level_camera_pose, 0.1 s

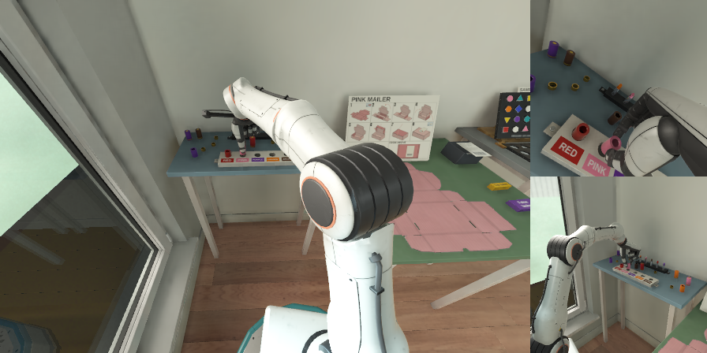R -94 444 680, -1 100 4, -4 -4 100, 9, tips 22 45 176, 23 87 178, 9 64 89, -14 61 79, -31 59 72. Base. Camera 515, 0 67 74, 100 0 0
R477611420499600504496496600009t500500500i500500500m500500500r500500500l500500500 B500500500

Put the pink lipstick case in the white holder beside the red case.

R476612420499600504496496600000t501511497i501489497r500501500l501500500
